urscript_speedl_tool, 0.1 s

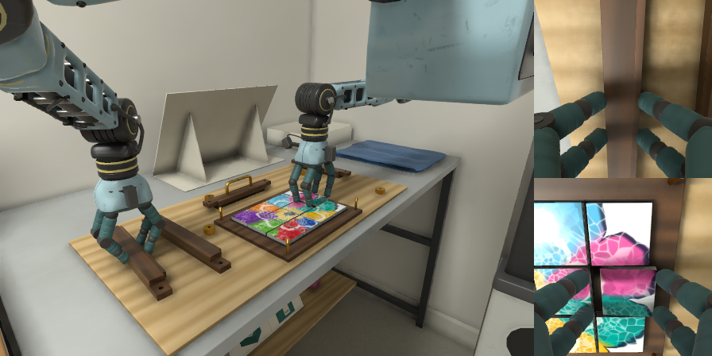R 104 291 690, 1 100 0, 69 -1 72, 55, tips 19 -36 131, 19 35 131, -19 35 131, -19 -35 131. L -239 298 480, 0 100 0, 75 0 66, 24, tips 19 19 131, 19 -21 131, -19 -21 131, -19 20 131. Base. Camera 332, 0 34 94, 100 1 0

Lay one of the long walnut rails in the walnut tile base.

speedl(in_tool([0.002, -0.032, 0.000, 0.00, 0.00, 0.00]), a=5) # right
rq_move(129) # right
set_thumb([0.000, 0.000, 0.000]) # right
set_index([0.000, 0.000, 0.000]) # right
set_middle([0.000, 0.000, 0.000]) # right
set_ring([0.000, 0.000, 0.000]) # right
speedl(in_tool([-0.002, 0.004, -0.112, 0.00, 0.00, 0.00]), a=5) # left
rq_move(235) # left
set_thumb([0.000, 0.000, 0.000]) # left
set_index([0.000, 0.000, 0.000]) # left
set_middle([0.000, 0.000, 0.000]) # left
set_ring([0.000, 0.000, 0.000]) # left
set_base([0.000, 0.000, 0.00])
